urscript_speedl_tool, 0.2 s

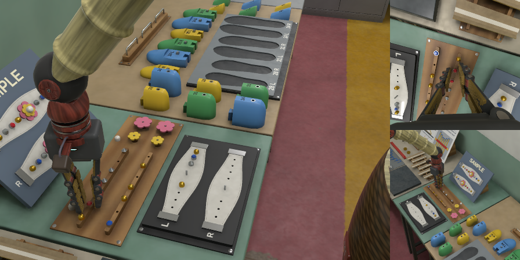R -211 615 568, 0 100 0, -100 0 -3, 21. Camera 651, 0 62 79, 100 0 0

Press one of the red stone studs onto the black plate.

speedl(in_tool([0.000, 0.000, 0.000, 0.00, 0.00, 0.00]), a=5)
rq_move(255)
